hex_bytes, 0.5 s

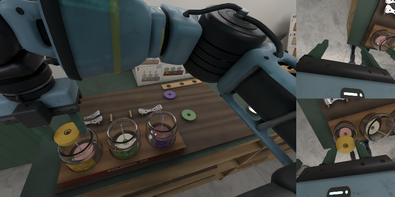R -182 241 155, 0 100 0, 96 0 27, 55. L -366 212 96, -1 100 0, 96 1 27, 98. Base. Head -16 42. Camera 404, 0 68 74, 100 0 0

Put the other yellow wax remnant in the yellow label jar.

8007FE9748008008009EA8008008008008008001B1800800800800800
